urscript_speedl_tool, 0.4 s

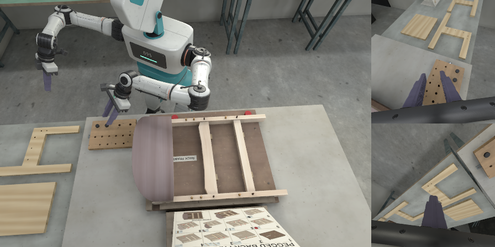R -720 856 676, -37 87 -34, 67 0 -74, 0. L -379 864 496, -55 78 -29, -53 -6 84, 38. Base. Camera 1911, 0 88 48, 100 0 0

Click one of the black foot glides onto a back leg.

speedl(in_tool([0.000, 0.000, 0.000, 0.00, 0.00, 0.00]), a=5) # right
rq_move(254) # right
speedl(in_tool([0.005, 0.198, 0.182, -0.15, 0.15, 0.30]), a=5) # left
rq_move(179) # left
set_base([0.000, 0.000, 0.000])
